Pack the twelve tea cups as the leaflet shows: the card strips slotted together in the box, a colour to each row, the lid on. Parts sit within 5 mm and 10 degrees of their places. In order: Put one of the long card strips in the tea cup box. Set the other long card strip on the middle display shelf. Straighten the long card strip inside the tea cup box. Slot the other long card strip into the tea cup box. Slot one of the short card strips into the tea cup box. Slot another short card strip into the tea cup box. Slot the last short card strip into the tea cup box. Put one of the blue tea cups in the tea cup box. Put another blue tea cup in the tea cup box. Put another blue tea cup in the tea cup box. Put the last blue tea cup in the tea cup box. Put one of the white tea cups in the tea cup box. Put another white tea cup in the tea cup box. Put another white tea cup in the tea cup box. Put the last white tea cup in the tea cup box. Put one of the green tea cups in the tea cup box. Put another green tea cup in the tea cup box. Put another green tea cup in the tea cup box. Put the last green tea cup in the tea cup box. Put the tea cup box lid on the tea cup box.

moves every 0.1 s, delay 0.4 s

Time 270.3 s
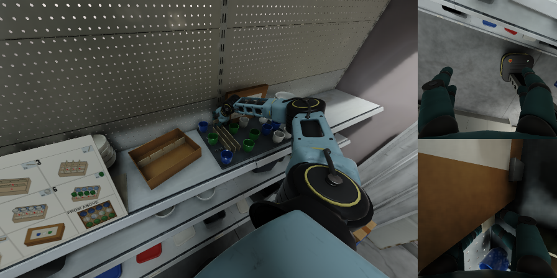C543 R512626422475581553534559427016t519484631i519517631m481516631r481484631e569559333 L370605208500600500574500567112t519566631i519434631m481434631r481566631e407564142 E458543

Rt500504500i500496500m500496500r500504500
Rt500499500i500496500m500496500r500504500
Rt499500500i500499500m500499500r500501500
Rt500505498i500495497m500495497r500506497
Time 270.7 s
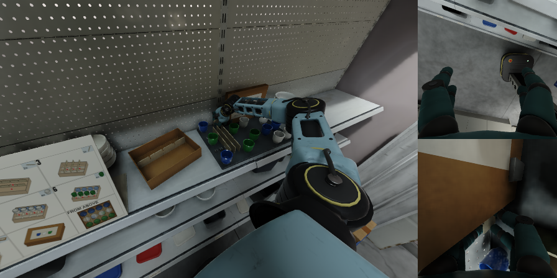C543 R512626422475581553534559427008t519488631i519512631m481513631r481488631e569559333 L370605208500600500574500567112t519566631i519434631m481434631r481566631e407564142 E458543

Rt500510496i500489495m500490495r500512494
Rt500511495i500485493m500486493r500516492
R501499498
Ri500487494m500489495
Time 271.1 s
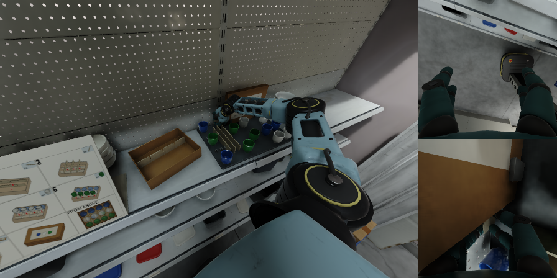C543 R512626422475581553534559427005t519488631i519509631m481510631r481490631e569559333 L370605208500600500574500567112t519566631i519434631m481434631r481566631e407564142 E458543

Ri500488494
hold
R501497498
R500491497
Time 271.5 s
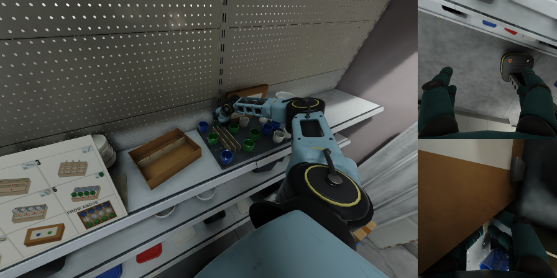C543 R512626422475581553534559427000t519491630i519507630m481507629r481491630e569559333 L370605208500600500574500567112t519566631i519434631m481434631r481566631e407564142 E458543

R499481497
R497468496
R493458494
R483456489
R472461484
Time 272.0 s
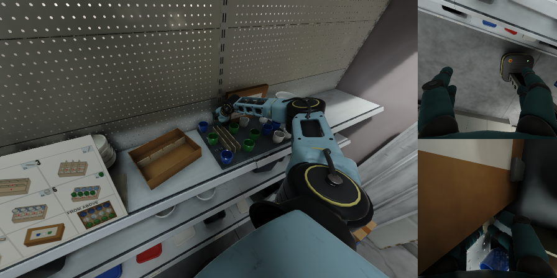C543 R512626422475581553534559427000t519491630i519507630m481507629r481491630e569559333 L370605208500600500574500567112t519566631i519434631m481434631r481566631e407564142 E458543

R460471479
R452481476
R448490474
R446494474
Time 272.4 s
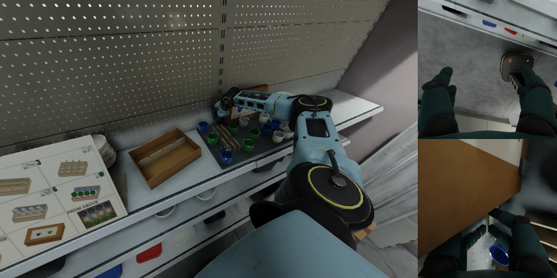C543 R510615421474581553534559427000t519493629i519507630m481507630r481493629e571556333 L370605208500600500574500567112t519566631i519434631m481434631r481566631e406564142 E458543

R446496473e471495510
R446497473e469495510
R445497473e465495510
R446497472e465495508
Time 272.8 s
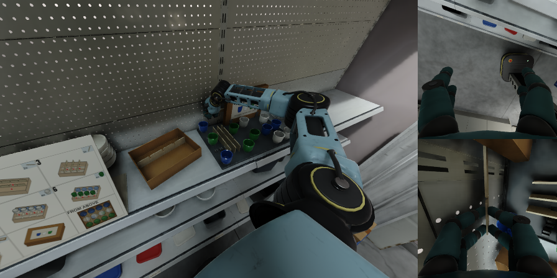C543 R497608414475581553534559427000t519493629i519507630m481507630r481493629e568555334 L370605208500600500574500567112t519566631i519434631m481434631r481566631e407564142 E458543

R452494468
R461491463
R477487459
R491484456499499500500t500507497i500487493r500512494
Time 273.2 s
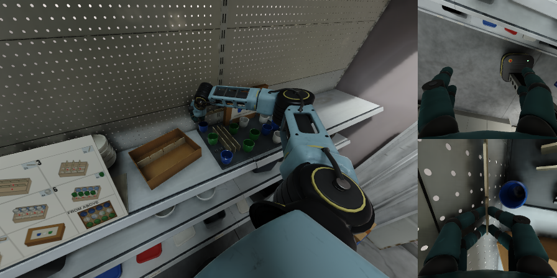C543 R479607406475581553534559427000t519493629i519507630m481507630r481493629e559554337 L370605208500600500574500567112t519566631i519434631m481434631r481566631e407564142 E458543

R494481456495497498500
R488479455489494496500
R478484450484491494500
R471489444482490493500
